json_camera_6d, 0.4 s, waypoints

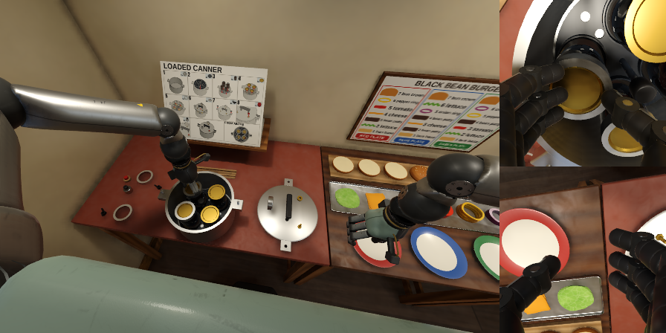R 340 207 569, 0 59 81, -98 -18 13, 45, tips 0 -30 145, 23 32 147, 0 32 147, -23 33 147. L -219 77 740, -2 59 81, 56 67 -48, 31, tips 0 27 144, 23 -25 146, 0 -22 146, -23 -25 146. Base. Camera 1587, 0 -60 -80
{"right": {"position": [0.340, 0.207, 0.569], "rotation": [-0.216, 0.786, -0.579, -0.976, -0.175, 0.126], "gripper": 0.045, "thumb": [0.000, -0.030, 0.145], "index": [0.023, 0.032, 0.147], "middle": [0.000, 0.032, 0.147], "ring": [-0.023, 0.033, 0.147]}, "left": {"position": [-0.219, 0.077, 0.740], "rotation": [0.826, -0.446, 0.346, 0.564, 0.671, -0.482], "gripper": 0.031, "thumb": [0.000, 0.027, 0.144], "index": [0.023, -0.025, 0.146], "middle": [0.000, -0.022, 0.146], "ring": [-0.023, -0.025, 0.146]}, "base": [0.000, 0.000, 0.000]}

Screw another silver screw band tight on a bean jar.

{"right": {"position": [0.340, 0.208, 0.567], "rotation": [-0.216, 0.787, -0.578, -0.976, -0.175, 0.126], "gripper": 0.045, "thumb": [0.000, -0.030, 0.145], "index": [0.023, 0.033, 0.147], "middle": [0.000, 0.032, 0.146], "ring": [-0.023, 0.033, 0.147]}, "left": {"position": [-0.220, 0.077, 0.738], "rotation": [0.830, -0.440, 0.343, 0.558, 0.674, -0.484], "gripper": 0.032, "thumb": [0.000, 0.027, 0.145], "index": [0.023, -0.026, 0.146], "middle": [0.000, -0.025, 0.146], "ring": [-0.023, -0.026, 0.146]}, "base": [0.000, 0.000, 0.001]}
